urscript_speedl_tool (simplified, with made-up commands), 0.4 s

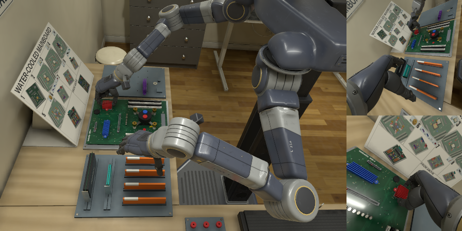R -193 793 810, 0 100 -1, -100 0 -6, 21, tips 15 21 124, 14 69 125, 6 45 63, -10 43 56, -22 42 50. L -14 633 436, 0 100 0, 75 0 -66, 96, tips 15 12 123, 21 -106 124, 4 -106 125, -13 -107 122, -28 -104 102. Base. Camera 825, 8 72 69, 99 -10 0

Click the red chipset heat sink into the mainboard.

right: speedl(in_tool([-0.001, -0.001, 0.007, 0.00, 0.00, 0.00]), a=5)
right: rq_move(244)
right: set_thumb([0.011, 0.080, -0.045])
right: set_index([0.017, -0.074, -0.048])
right: set_middle([0.000, -0.001, 0.005])
right: set_ring([0.000, -0.003, 0.005])
right: set_little([0.002, -0.003, 0.005])
left: speedl(in_tool([0.000, 0.000, 0.000, 0.00, 0.00, 0.00]), a=5)
left: rq_move(0)
left: set_thumb([0.000, 0.000, 0.000])
left: set_index([0.000, 0.000, 0.000])
left: set_middle([0.000, 0.000, 0.000])
left: set_ring([0.000, 0.000, 0.000])
left: set_little([0.000, 0.000, 0.000])
set_base([0.000, 0.000, 0.000])
